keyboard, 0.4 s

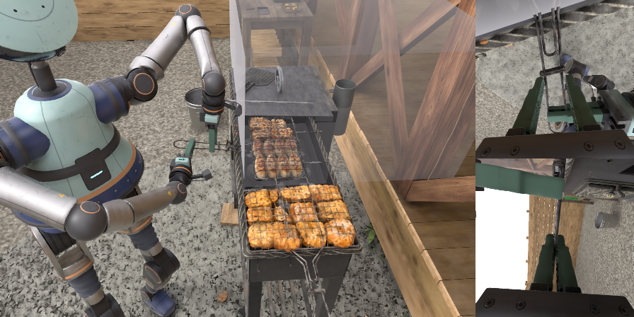R -157 751 941, 12 0 99, 0 100 0, 4. L -85 741 924, -6 100 2, -12 2 -99, 34. Camera 1744, 0 66 75, 100 0 0

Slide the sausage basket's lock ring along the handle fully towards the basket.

R> a2 x4 L> d14 s1 x1
